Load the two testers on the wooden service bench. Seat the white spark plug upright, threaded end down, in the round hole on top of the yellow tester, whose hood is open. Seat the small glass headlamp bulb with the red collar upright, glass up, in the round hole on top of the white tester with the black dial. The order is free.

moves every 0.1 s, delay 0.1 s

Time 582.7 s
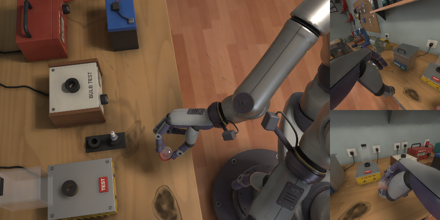C567 R497713315458574448413484547022t517532637i524572638m505568637r489528572 L527666271458590507532508594064t517489637i526407638m506409638r489469588

R469467523500509500500r500500499 L471523525502510509500t500490500i499511500m500512500
R466472524500510500500 L468524527503512511500t500491500i499512500m500510500
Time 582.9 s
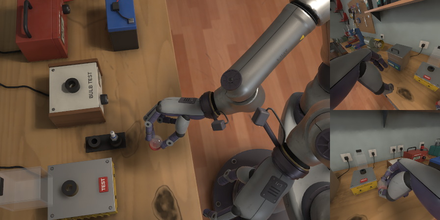C567 R490704320454574451417484553022t517532637i524572638m506568637r489528571 L521670277453588511538508592050t517482637i526414638m506416638r489469588

R464478525500511500500 L468524527504513511500t500492500i499506500m500505500
R462483528500511500500 L468525527504514512500t500497500i500505500m500503500
